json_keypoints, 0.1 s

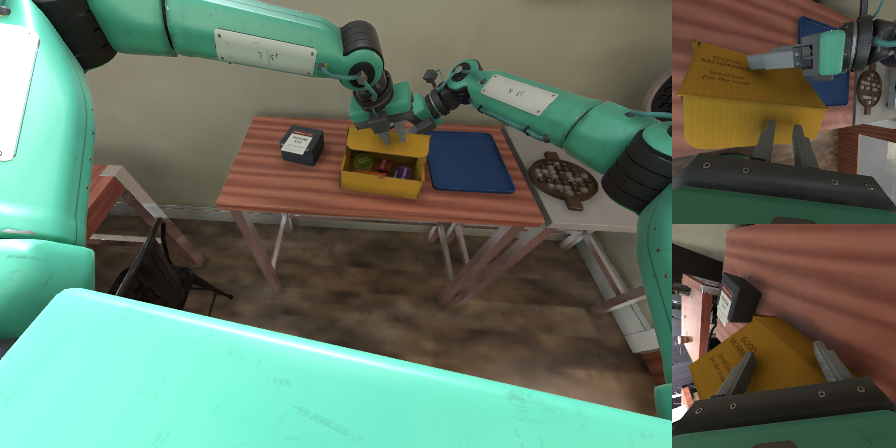R 753 -8 93, -6 69 -72, 53 -59 -61, 81. L 631 -12 178, 32 -40 -86, -7 -91 40, 24. Base. Camera 127 15 534, 57 12 -81, 20 -98 0
{"right": {"points": [760.3, -90.9, 179.9, 726.0, 21.4, 123.9, 779.1, -38.0, 62.5]}, "left": {"points": [592.8, 35.5, 280.9, 629.7, -32.3, 186.5, 632.6, 7.6, 169.1]}, "base": [0.0, 0.0, 0.000]}

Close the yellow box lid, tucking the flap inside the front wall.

{"right": {"points": [759.1, -90.4, 178.8, 724.5, 21.7, 122.5, 777.7, -37.7, 61.3]}, "left": {"points": [592.4, 33.8, 281.3, 628.9, -32.6, 185.7, 631.8, 7.9, 168.8]}}
